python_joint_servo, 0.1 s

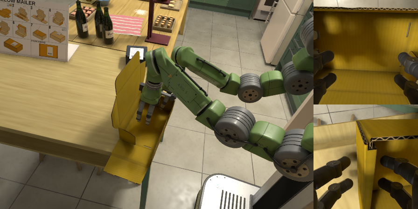R joints -6 -2 47 67 50 -120 -43, 575 -108 819, 24 18 -95, -6 98 17, 41, tips 18 -28 147, 18 28 146, -18 26 146, -18 -28 146. L joints -17 13 58 43 54 -138 -19, 583 34 892, 9 -6 -99, 0 100 -6, 89, tips 18 53 147, 18 -53 147, -18 -52 146, -18 52 147. Torso joints 651. Base. Camera 401 626 1538, 18 -69 -70, -94 -33 9
right.servo_j([-0.100, -0.030, 0.820, 1.172, 0.874, -2.097, -0.754])
right.gripper.move(0.041)
right.move_thumb(0.018, -0.028, 0.147)
right.move_index(0.018, 0.028, 0.146)
right.move_middle(-0.018, 0.026, 0.146)
right.move_ring(-0.018, -0.028, 0.146)
left.servo_j([-0.302, 0.223, 1.009, 0.757, 0.951, -2.415, -0.332])
left.gripper.move(0.089)
left.move_thumb(0.018, 0.053, 0.147)
left.move_index(0.018, -0.053, 0.147)
left.move_middle(-0.018, -0.052, 0.146)
left.move_ring(-0.018, 0.052, 0.147)
torso.move(0.651)
base.move(0.000, 0.000, 0.000)

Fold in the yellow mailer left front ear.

right.servo_j([-0.130, 0.029, 0.818, 1.093, 0.857, -2.151, -0.697])
right.gripper.move(0.065)
right.move_thumb(0.018, -0.040, 0.147)
right.move_index(0.018, 0.041, 0.147)
right.move_middle(-0.018, 0.040, 0.147)
right.move_ring(-0.018, -0.040, 0.147)
left.servo_j([-0.249, 0.049, 1.158, 0.814, 0.992, -2.525, -0.319])
left.gripper.move(0.090)
left.move_thumb(0.018, 0.053, 0.146)
left.move_middle(-0.018, -0.053, 0.146)
left.move_ring(-0.018, 0.053, 0.147)
